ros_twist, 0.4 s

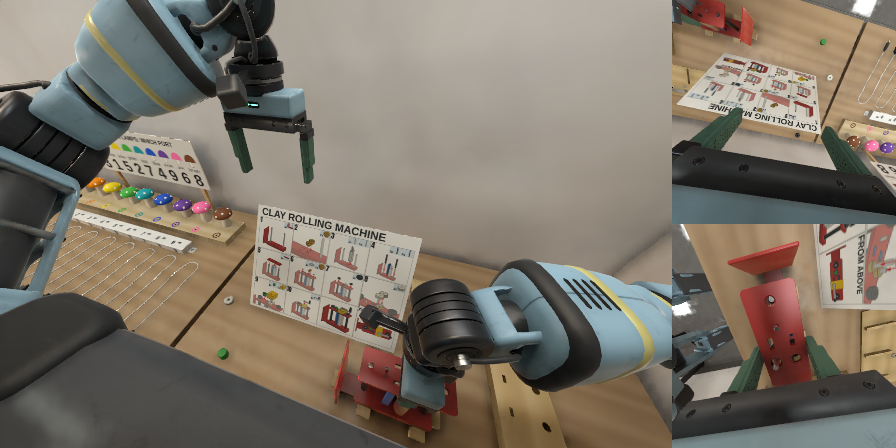R 286 -53 164, 0 0 -100, 100 0 0, 58. L 440 235 435, 0 0 -100, 0 100 0, 110. Base. Camera 135 26 617, 72 24 -65, 31 -95 0

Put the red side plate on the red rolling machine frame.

right_twist: {linear: {x: 0.000, y: 0.000, z: -0.024}, angular: {x: 0.00, y: 0.00, z: 0.00}}
right_gripper: {position: 0.047}
left_twist: {linear: {x: 0.000, y: 0.000, z: 0.000}, angular: {x: 0.00, y: 0.00, z: 0.00}}
left_gripper: {position: 0.110}
cmd_vel: {linear: {x: 0.000, y: 0.000}, angular: {z: 0.000}}
